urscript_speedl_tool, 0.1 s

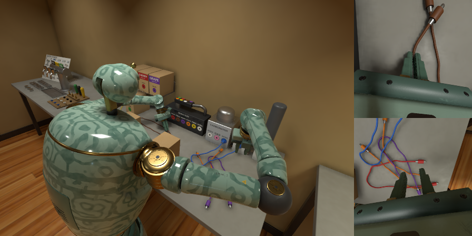R 319 529 612, 8 97 23, 96 -1 -29, 29. L -45 714 1037, 31 87 -39, -77 -1 -64, 5. Base. Camera 732, 2 51 86, 100 -4 0

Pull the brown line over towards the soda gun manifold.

speedl(in_tool([0.000, 0.000, 0.000, 0.00, 0.00, 0.00]), a=5) # right
rq_move(189) # right
speedl(in_tool([-0.001, -0.003, 0.004, -0.01, 0.02, 0.01]), a=5) # left
rq_move(210) # left
set_base([0.000, 0.000, 0.00])
